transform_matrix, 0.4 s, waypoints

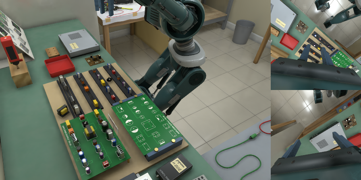R 401 -229 218, 0 0 -100, 0 100 0, 110. L 355 113 304, 0 0 -100, -74 68 0, 38. Base. Camera 371 1035 656, -12 -74 -66, -99 15 0
right matrix: -1.000 0.000 0.000 0.401 0.000 1.000 0.001 -0.229 0.000 0.001 -1.000 0.218; gripper: 0.110
left matrix: -0.675 -0.738 0.004 0.355 -0.738 0.675 -0.002 0.113 -0.001 -0.005 -1.000 0.304; gripper: 0.038
base: 0.000 0.000 0.000

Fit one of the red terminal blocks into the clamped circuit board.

right matrix: -1.000 0.000 0.000 0.401 0.000 1.000 0.000 -0.229 0.000 0.000 -1.000 0.218
left matrix: -0.090 -0.996 0.005 0.359 -0.996 0.090 0.008 0.172 -0.008 -0.004 -1.000 0.285; gripper: 0.030
